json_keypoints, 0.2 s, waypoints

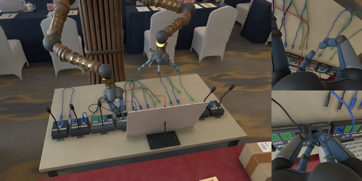R 799 30 83, 15 20 -97, 69 68 25, 0, tips 0 -6 175, 11 -3 181, 10 10 174, -13 3 178. L 533 364 160, 0 0 -100, -94 33 0, 25, tips 0 22 163, 146 0 158, 0 -22 163, -145 0 157. Base. Camera 1773 -47 965, -79 15 -60, 19 98 0
{"right": {"points": [780.9, 6.6, 198.8, 792.2, 23.7, 80.2, 806.1, 37.3, 85.1], "thumb": [0.0, -6.4, 175.1], "index": [10.6, -2.5, 181.3], "middle": [9.6, 9.6, 174.2], "ring": [-13.1, 3.2, 178.1]}, "left": {"points": [532.6, 364.0, 280.2, 511.5, 371.2, 160.2, 553.7, 356.2, 160.2], "thumb": [0.0, 22.2, 162.9], "index": [146.0, 0.0, 157.6], "middle": [-0.2, -22.1, 163.1], "ring": [-145.5, 0.0, 157.4]}, "base": [0.0, 0.0, 0.000]}

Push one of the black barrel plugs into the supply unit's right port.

{"right": {"points": [780.4, 6.7, 190.9, 791.5, 23.7, 72.2, 805.4, 37.2, 77.1], "thumb": [0.0, 15.4, 159.3], "index": [-35.3, 0.5, 142.4], "middle": [-0.4, -22.2, 149.4], "ring": [25.8, 0.1, 147.2]}, "left": {"points": [532.7, 365.5, 279.9, 511.2, 372.0, 159.9, 553.6, 357.1, 159.9], "thumb": [0.0, 22.4, 163.0], "index": [145.5, 0.0, 157.4], "middle": [-0.1, -22.3, 163.2], "ring": [-145.3, 0.0, 157.7]}, "base": [0.1, 0.3, 0.000]}
